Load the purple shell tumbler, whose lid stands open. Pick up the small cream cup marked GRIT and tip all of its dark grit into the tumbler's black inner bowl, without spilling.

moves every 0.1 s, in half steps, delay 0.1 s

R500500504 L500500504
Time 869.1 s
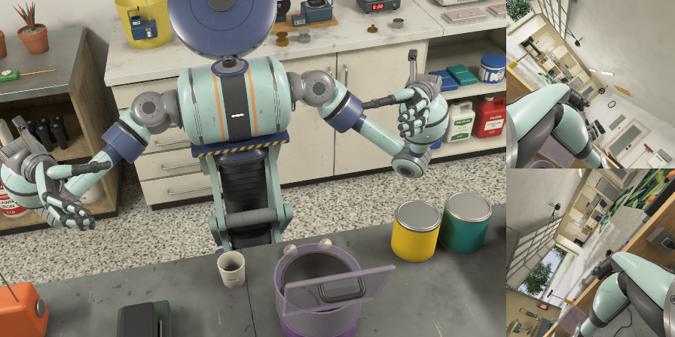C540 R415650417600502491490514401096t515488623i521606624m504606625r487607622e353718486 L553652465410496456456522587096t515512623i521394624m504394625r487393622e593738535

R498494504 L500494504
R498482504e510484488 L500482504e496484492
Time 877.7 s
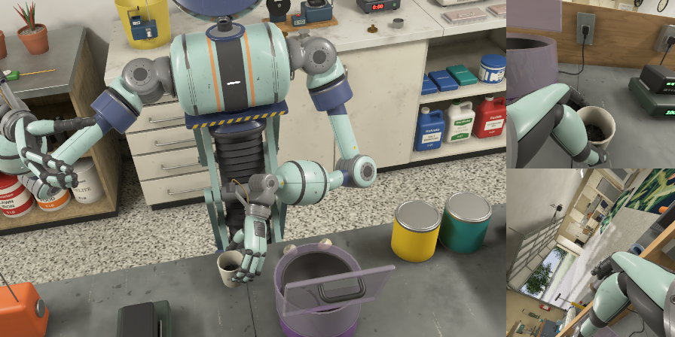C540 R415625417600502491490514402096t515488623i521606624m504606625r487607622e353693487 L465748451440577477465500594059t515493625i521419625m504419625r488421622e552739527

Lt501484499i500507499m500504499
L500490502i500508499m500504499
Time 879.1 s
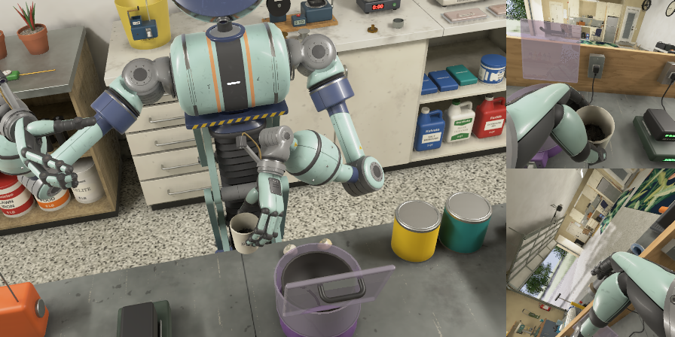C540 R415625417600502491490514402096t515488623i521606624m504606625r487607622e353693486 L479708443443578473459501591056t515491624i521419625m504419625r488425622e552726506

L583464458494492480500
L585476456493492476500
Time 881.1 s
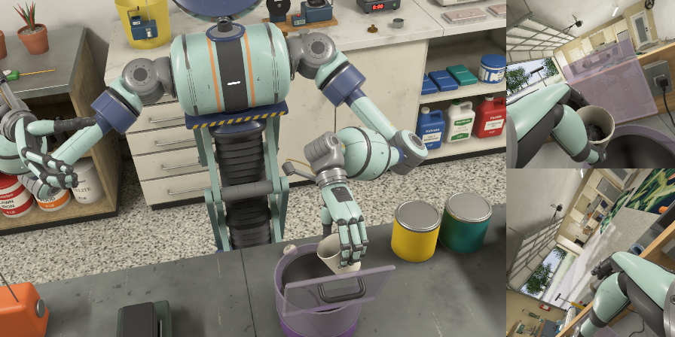C540 R415625417600502491490514402096t515488623i521606624m504606625r487607622e353693486 L524703418494590457464538585056t515491624i521419625m504419625r488425622e577707506

L494500500489514470500
L494502500487516470500
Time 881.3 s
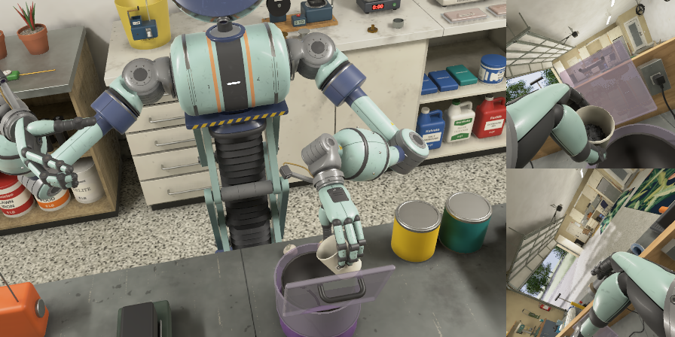C540 R415625417600502491490514402096t515488623i521606624m504606625r487607622e353693486 L524703418501589454473545585056t515491624i521419625m504419625r488425622e578707506

L492504500489516470500e508490500
L490506502489514468500e506490498
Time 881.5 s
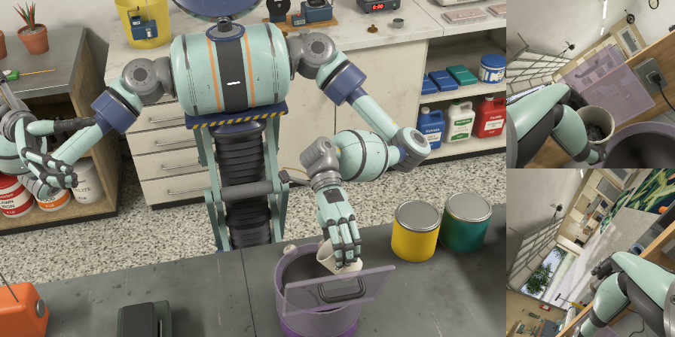C540 R415625417600502491490514402096t515488623i521606624m504606625r487607622e353693486 L524704417509586449484552584056t515491624i521419625m504420625r488425622e579706507

L492506502489516468500
L490508502489516468500
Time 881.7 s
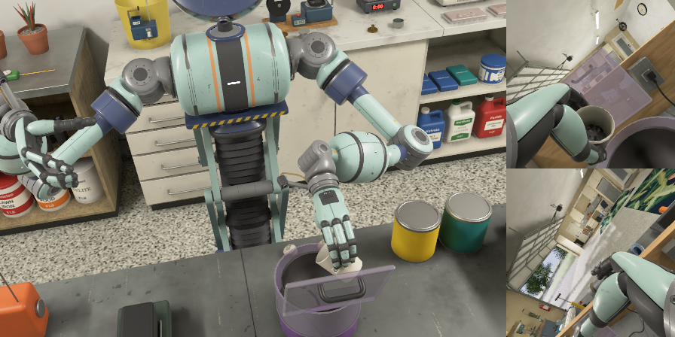C540 R415625417600502491490514402096t515488623i521606624m504606625r487607622e353693487 L523705417516582445495556582056t516491624i521419625m504420625r488426622e580705507

L490506504487516468500
L488508506489516470500
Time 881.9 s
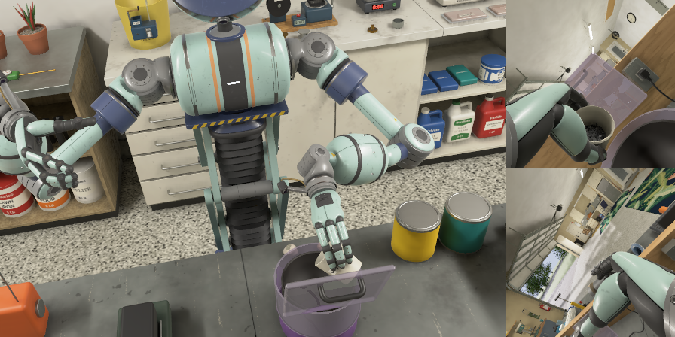C540 R415625417600502491490514402096t515488623i521606624m504606625r487607622e353693487 L522705416522577440507560580056t516491625i521419625m504420625r488426622e581704508

L488510506489514470500
L490508506489514470500
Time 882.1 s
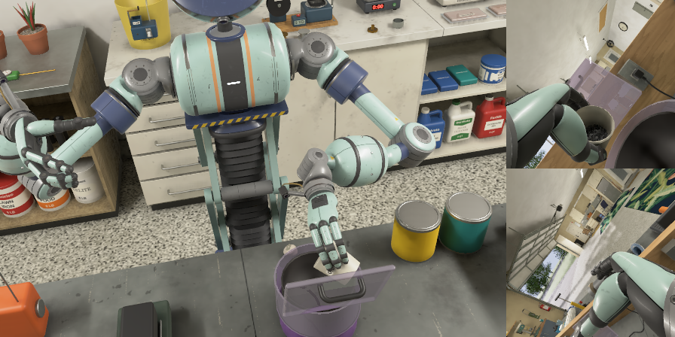C540 R415625417600502491490514402096t515488623i521606624m504606625r487607622e353693487 L521706417527571436519562576056t516491625i521419625m504420625r488426622e582704509

L490510506491514472500
L490508506491514476500
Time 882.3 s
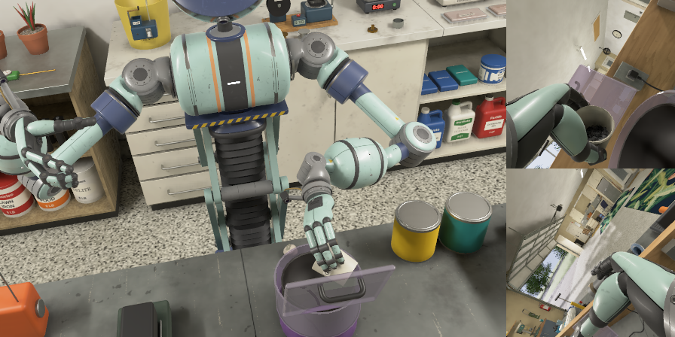C540 R415625417600502491490514402096t515488623i521606624m504606625r487607622e353693487 L520707417531565431530562572056t516491625i521419625m504420625r488426622e583704510

L490508506491512476500
L492508508493510478500t499484498i499509499m501505499e502492496
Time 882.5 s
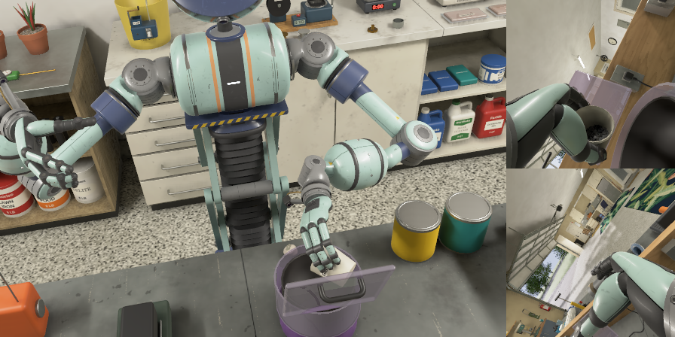C540 R415625417600502491490514402096t515488623i521606624m504606625r487607622e353693487 L519708417534560427539562568056t516491625i521419625m504420625r488426622e584704511

L492506508493510478500
L492502506493512478500
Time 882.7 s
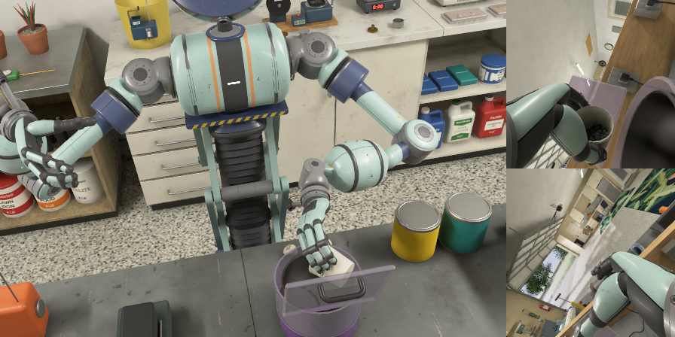C540 R415625417600502491490514402096t515488623i521606624m504606625r487607622e353693487 L519709417536555424547560565056t515491624i521419625m504419625r488426622e585704511

L492500506493510478500t501484498i500510499m500506499r500503499
L494500508493510478500
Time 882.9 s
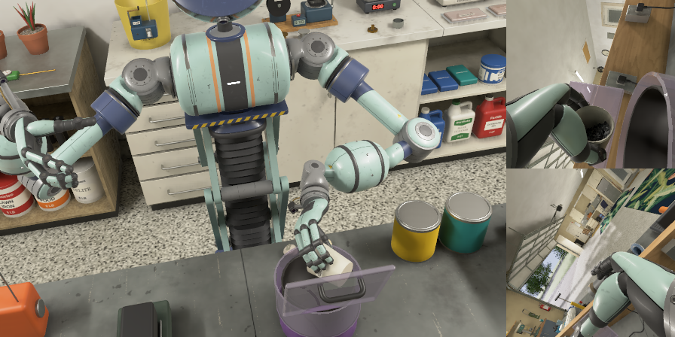C540 R415625417600502491490514402096t515488623i521606624m504606625r487607622e353693487 L518709417537549421554557561056t515491624i521419625m504419625r488426622e586703512

L492500508493512478500
L492498508490510480500
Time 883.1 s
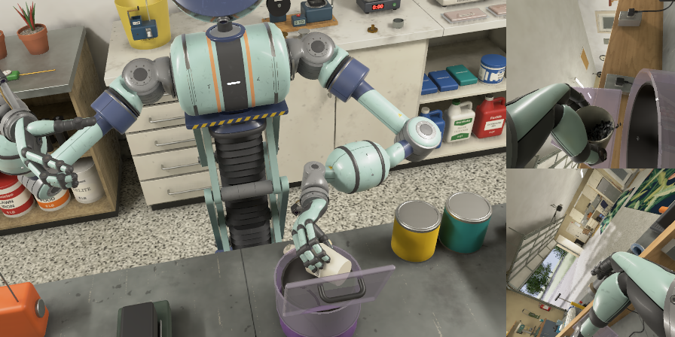C540 R415625417600502491490514402096t515488623i521606624m504606625r487607622e353693487 L517709418538544418562554557056t516491624i521420625m504420625r487427621e586702513

L494498508490510480500
L494500508493510478500
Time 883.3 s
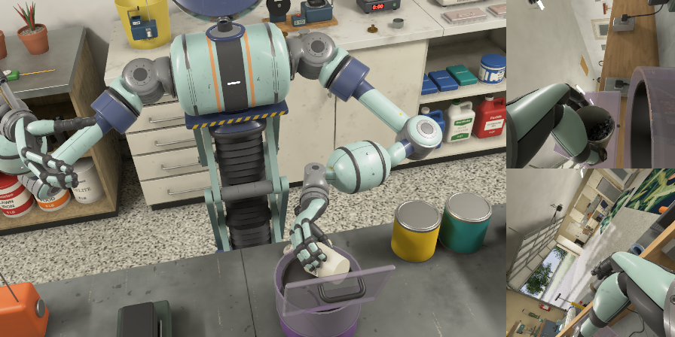C540 R415625417600502491490514402096t515488623i521606624m504606625r487607622e353693487 L516709418537538415568551553056t516491624i521420625m504420625r487427621e587702513

L494500508493510478500
L494498508493512478500
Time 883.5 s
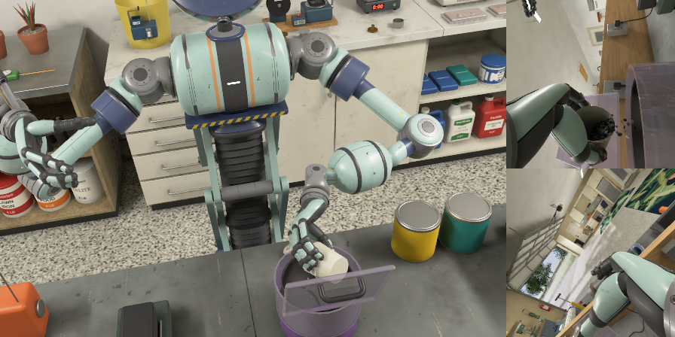C540 R415625417600502491490514402096t515488623i521606624m504606625r487607622e353693487 L516709419537532413574547549056t516491624i521420625m504420625r487427621e588701514

L494498510493512478500
L496498510492510480500e502486494
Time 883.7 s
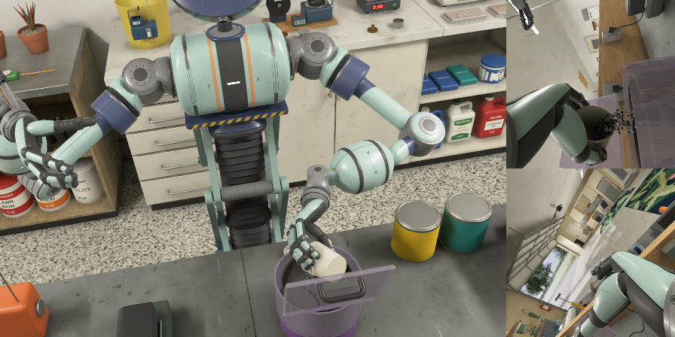C540 R415625417600502491490514402096t515488623i521606624m504606625r487607622e353693487 L515709419536527410580542544056t516491624i521420625m504420625r487427621e589700515

L496502510492510480500
L496500508493510478500
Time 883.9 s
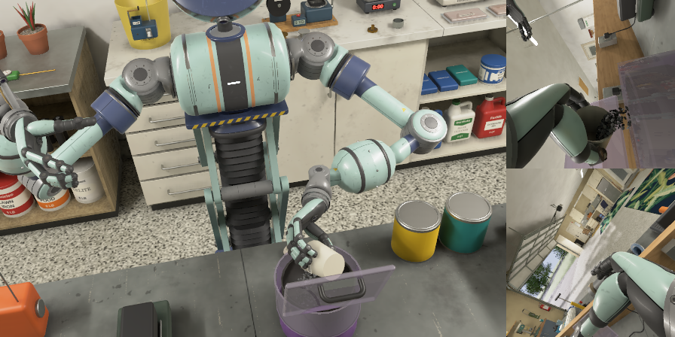C540 R415625417600502491490514402096t515488623i521606624m504606625r487607622e353693487 L514709420534521408584536540056t516491624i521420625m504420625r487427621e590699515

L496500508493510478500
L496500508492510482500
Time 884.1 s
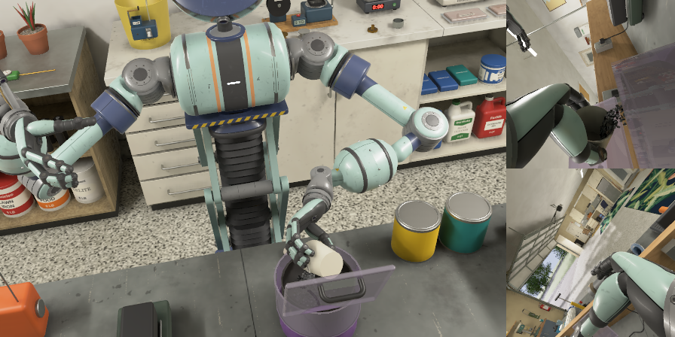C540 R415625417600502491490514402096t515488623i521606624m504606625r487607622e353693487 L514709420532516407589530535056t516491624i521420625m504420625r487427621e592698516

L498502508494508486500
L500500506496504492500
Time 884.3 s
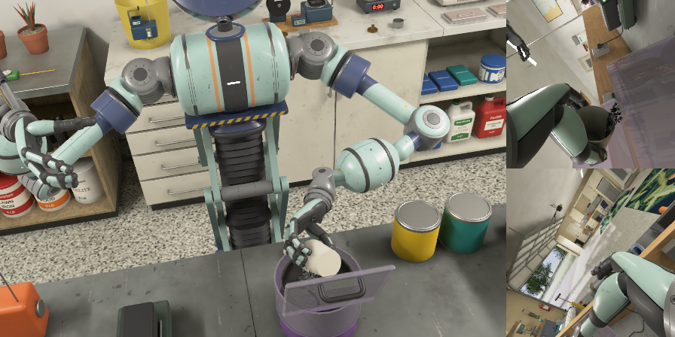C540 R415625417600502491490514402096t515488623i521606624m504606625r487607622e353693487 L514709421529512405592525531056t516491624i521420625m504420625r487427621e592697516

hold
hold
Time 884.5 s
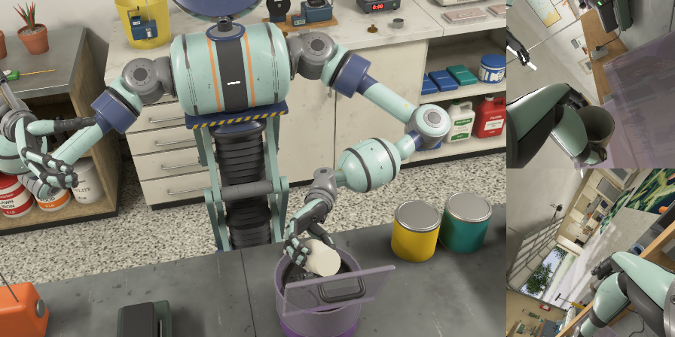C540 R415625417600502491490514402096t515488623i521606624m504606625r487607622e353693487 L514709421529510405592524530056t516491624i521420625m504420625r487427621e593696517

hold
hold
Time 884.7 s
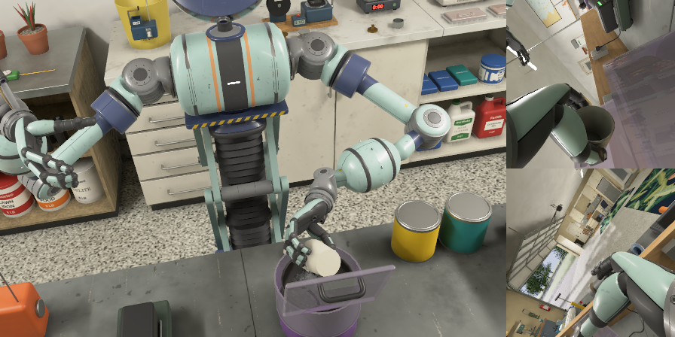C540 R415625417600502491490514402096t515488623i521606624m504606625r487607622e353693487 L514709421529510405592524530056t516491624i521420625m504420625r487427621e593696517

hold
hold
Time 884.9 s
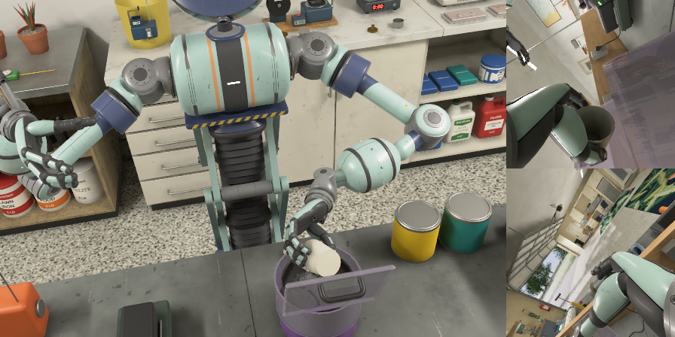C540 R415625417600502491490514402096t515488623i521606624m504606625r487607622e353693487 L514709421529510405592524530056t516491624i521420625m504420625r487427621e593696517

hold
L498490502504496508500
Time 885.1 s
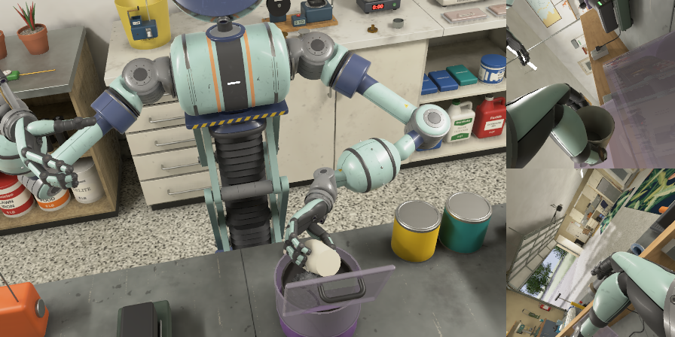C540 R415625417600502491490514402096t515488623i521606624m504606625r487607622e353693487 L514709421529510405592524530056t516491624i521420625m504420625r487427621e593696517

L498484502508490518500
L496484504507488524500
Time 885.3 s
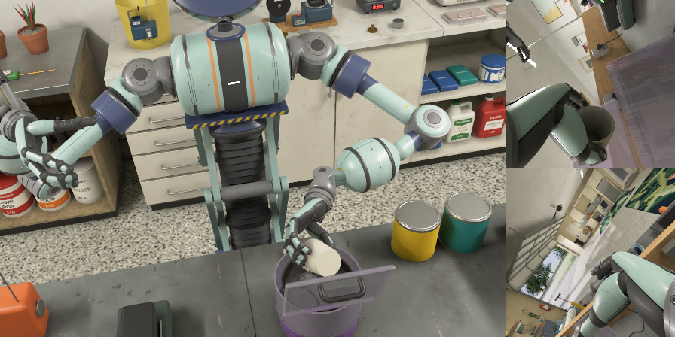C540 R415625417600502491490514402096t515488623i521606624m504606625r487607622e353693487 L514708421530513406591527533056t516491624i521420625m504420625r487427621e593697517

L496490504509486528500
L492490506511486530500e477510475
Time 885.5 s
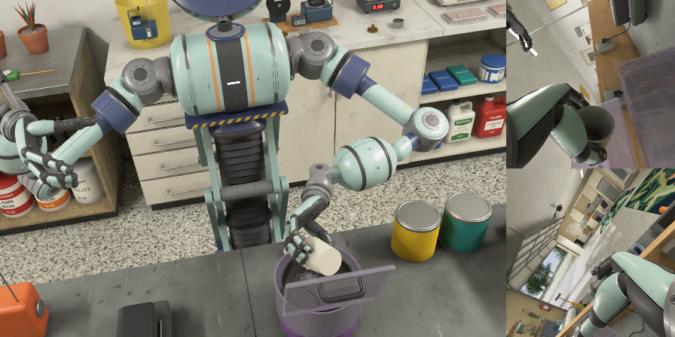C540 R415625417600502491490514402096t515488623i521606624m504606625r487607622e353693487 L514707421533519408586534538056t516491624i521420625m504420625r487427621e591698516

L488490508511484530500
L482490512509484530500
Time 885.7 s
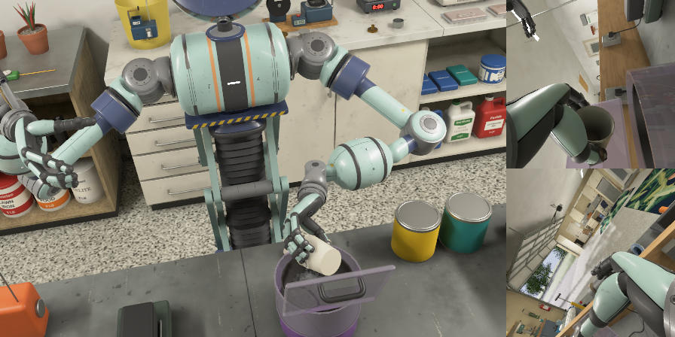C540 R415625417600502491490514402096t515488623i521606624m504606625r487607622e353693487 L513706422535528411579542544056t516491624i521420625m504420625r487427621e590699514

L474492517511484530500
L467492521513486530500
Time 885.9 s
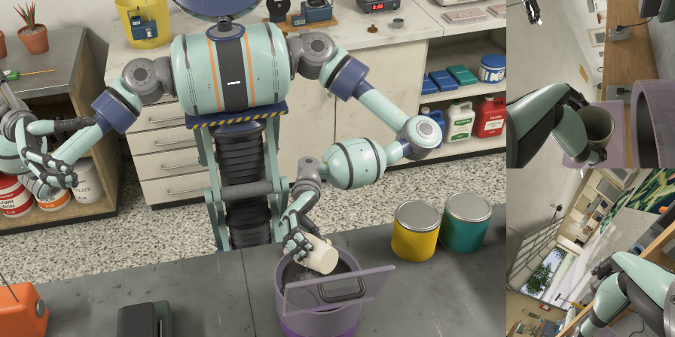C540 R415625417600502491490514402096t515488623i521606624m504606625r487607622e353693487 L511706423537535414571549551056t516491624i521420625m504420625r487427621e587701512

L463490523513486530500
L459490525513486530500
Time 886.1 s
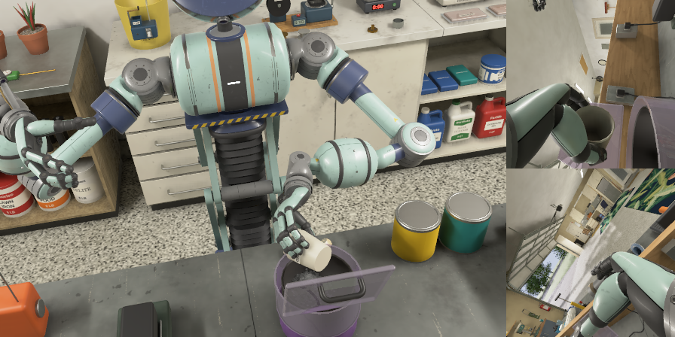C540 R415625417600502491490514402096t515488623i521606624m504606625r487607622e353693487 L507706425537544418562554557056t516491624i521420625m504420625r487427621e583704509

L455490527515486530500e447518465
L455492529517488530500
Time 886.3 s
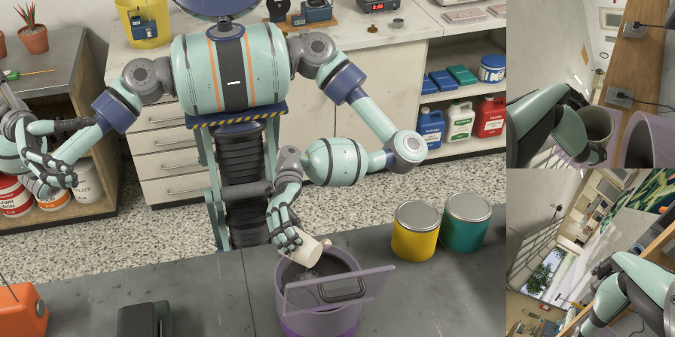C540 R415625417600502491490514402096t515488623i521606624m504606625r487607622e353693487 L503705428536553423552557563056t516491624i521420625m504420625r487427621e577707506

L453490529517490530500
L453494531517490528500
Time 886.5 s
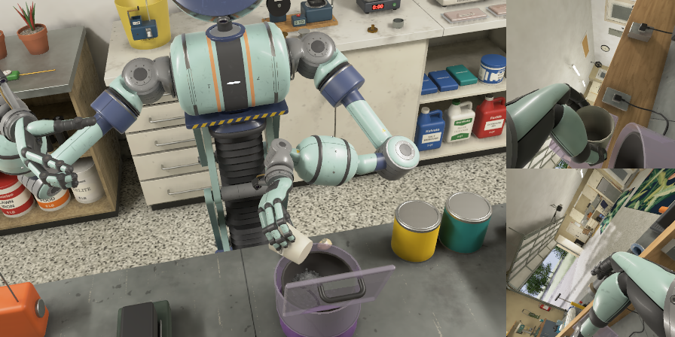C540 R415625417600502491490514402096t515488623i521606624m504606625r487607622e353693487 L498705431532562429542558570056t516491624i521420625m504420625r487427621e571709503

L453494531519490528500
L453496529519490530500
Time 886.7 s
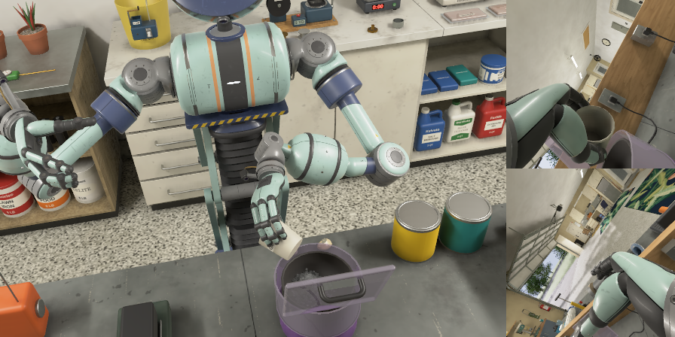C540 R415625417600502491490514402096t515488623i521606624m504606625r487607622e353693487 L493704434527570434533557575056t516491624i521420625m504420625r487427621e565712500

L455498529517490530500
L457500527517490530500
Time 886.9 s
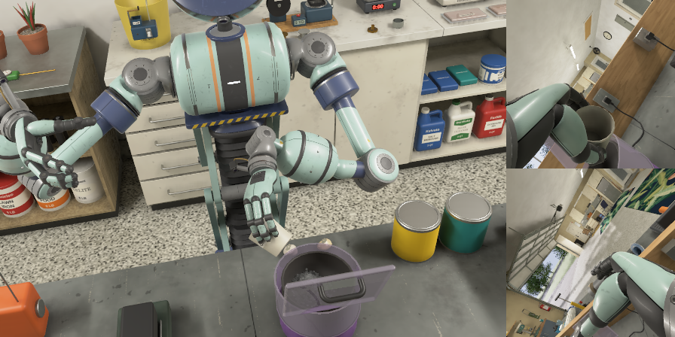C540 R415625417600502491490514402096t515488623i521606624m504606625r487607622e353693487 L488704437521578441524555580056t516491624i521420625m504420625r487427621e558714498

L459502527517492530500e454518495
L461506527517492530500e460520501
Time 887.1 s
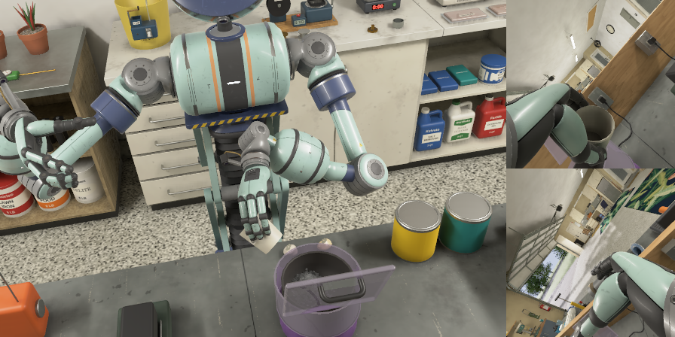C540 R415625417600502491490514402096t515488623i521606624m504606625r487607622e353693487 L483705440513584447514552584056t516491624i521420625m504420625r487427621e552717497

L463508525517492530500e462524507
L465510523517492532500e466526513
